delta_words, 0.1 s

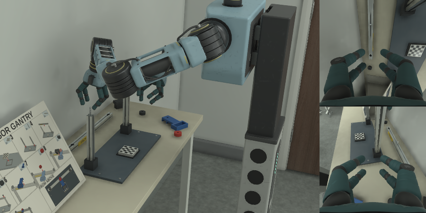R -22 795 1909, -41 57 -71, -86 0 50, 32, tips 19 -24 131, 19 24 131, -19 24 131, -19 -24 131. L -221 753 1738, -18 98 6, 92 19 -35, 32, tips 19 24 131, 19 -24 131, -19 -24 131, -19 24 131. Base. Camera 924, 2 40 92, 100 -4 0

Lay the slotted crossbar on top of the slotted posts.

R right 0 tipaway 0 open 1t500501500i500500500m500500500r500500500 L left 13 down 66 away 43 tipaway 1 tipleft 1 open 1t500499499i500500500m500500500r500500500 B500500500
